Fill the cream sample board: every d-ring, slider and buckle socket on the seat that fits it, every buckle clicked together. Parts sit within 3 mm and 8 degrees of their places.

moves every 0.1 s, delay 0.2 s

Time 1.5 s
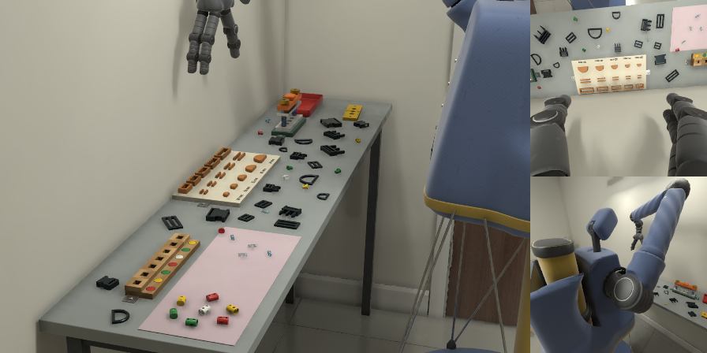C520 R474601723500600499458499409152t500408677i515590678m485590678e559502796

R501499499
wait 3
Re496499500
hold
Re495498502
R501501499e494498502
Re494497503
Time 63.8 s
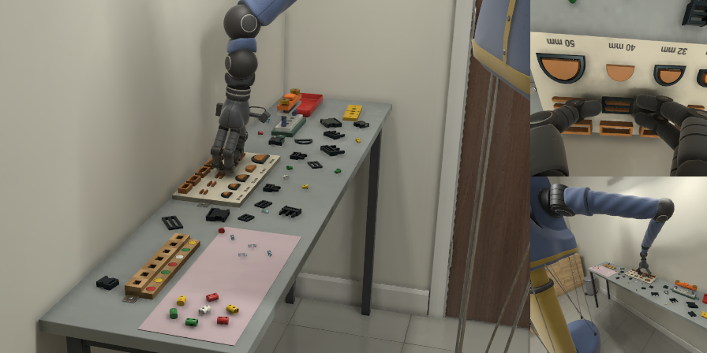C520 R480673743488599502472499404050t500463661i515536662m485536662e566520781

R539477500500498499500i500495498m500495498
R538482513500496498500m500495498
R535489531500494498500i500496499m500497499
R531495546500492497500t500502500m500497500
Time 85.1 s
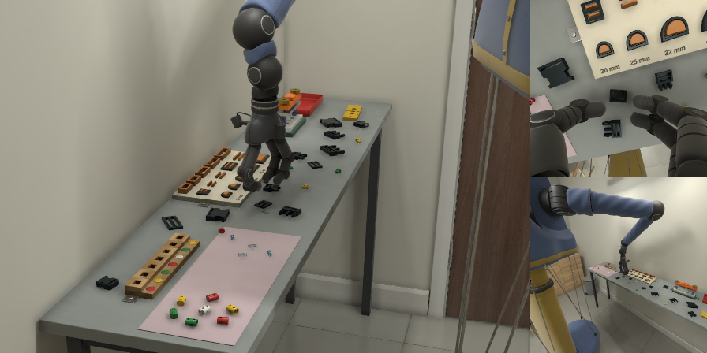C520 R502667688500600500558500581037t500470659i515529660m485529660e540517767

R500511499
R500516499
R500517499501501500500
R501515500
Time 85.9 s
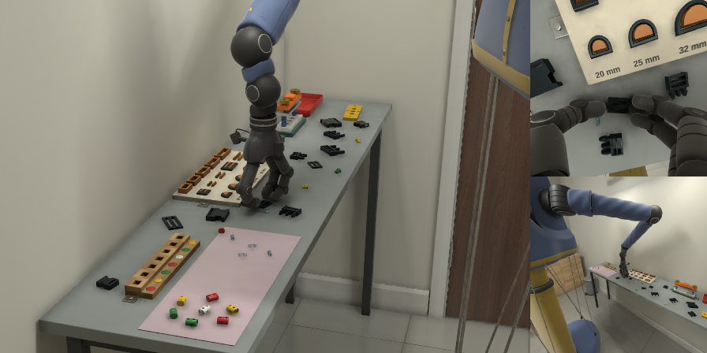C520 R501677688500600501559499580037t500470659i515529660m485529660e537523764

Rt500506500i500496500m500495500
Rt500507500i500495500
Ri500495500m500495500
Rt500499500i500495500m500495500
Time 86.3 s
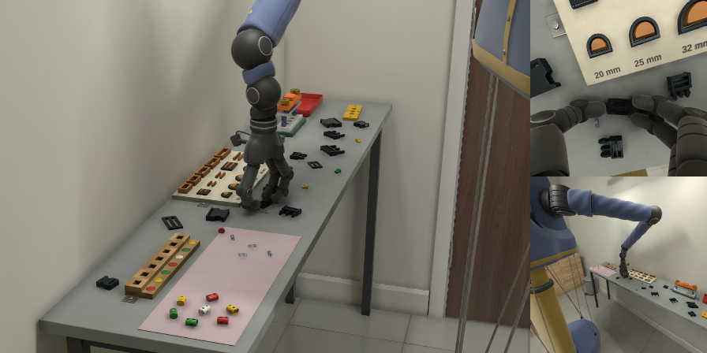C520 R501678688500600500559500581035t500471659i515528660m485529660e537523763

Rt500499499i500499499m500498499
Rt500501498i500498499m500498499
Ri500500499
Rt500504499i500498500m500498500
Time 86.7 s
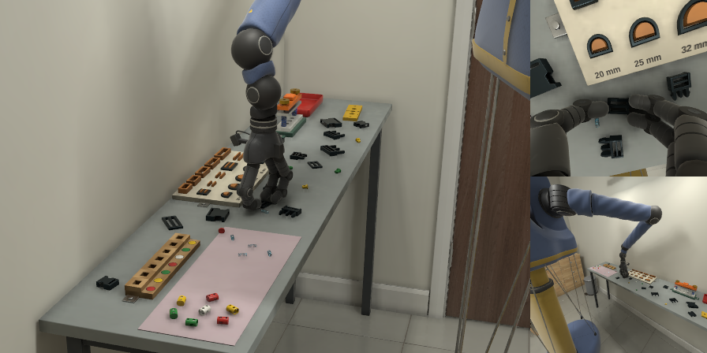C520 R501678688500600500559500581028t500473659i515524660m485524661e537523763

R501498499t500503499i500498499
R501497499
R501497499t500503499i500497499m500498499
R501494499t500504499m500497499
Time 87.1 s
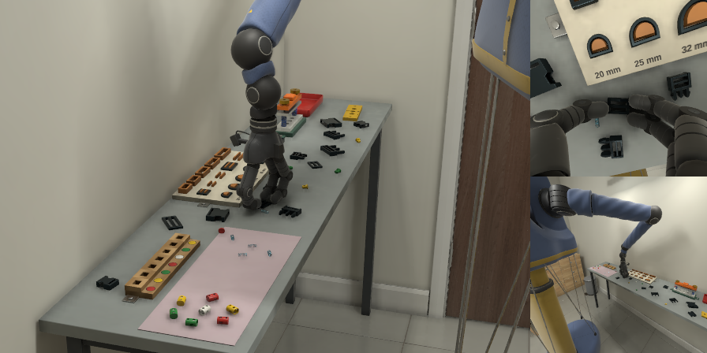C520 R501678688500600501559500581027t500474658i515524660m485524660e537523763

R501489499i500496499m500496498e502493503
R501482499t500505498e503488505
R501477499
R501480499t500506497i500495498m500495498
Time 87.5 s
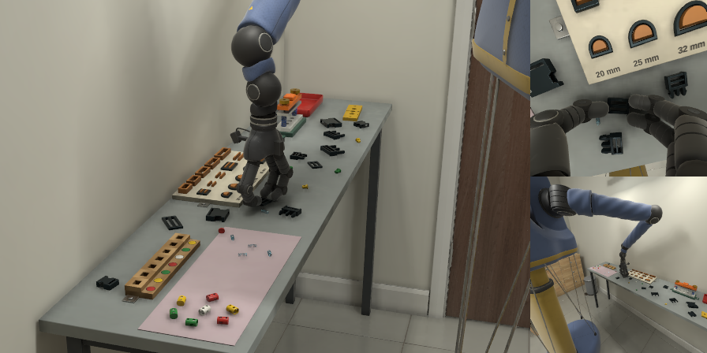C520 R501676688500600500559500580027t500474659i515524660m485524661e538522764

R501487500
R501493499
hold
hold
